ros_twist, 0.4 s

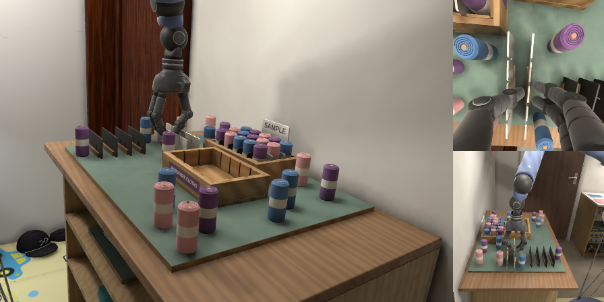R 644 185 72, -1 -2 -100, -95 -33 1, 14, tips 0 -19 177, 15 17 178, -15 17 178. Base. Camera 479 -918 339, 29 92 -28, 96 -28 8

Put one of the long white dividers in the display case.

twist: {linear: {x: 0.000, y: 0.000, z: 0.000}, angular: {x: 0.00, y: 0.00, z: 0.00}}
gripper: {position: 0.003}
thumb: {thumb_x: 0.000, thumb_y: 0.014, thumb_z: 0.000}
index: {index_x: 0.000, index_y: -0.012, index_z: -0.001}
middle: {middle_x: 0.000, middle_y: -0.012, middle_z: -0.001}
cmd_vel: {linear: {x: 0.000, y: 0.000}, angular: {z: 0.000}}
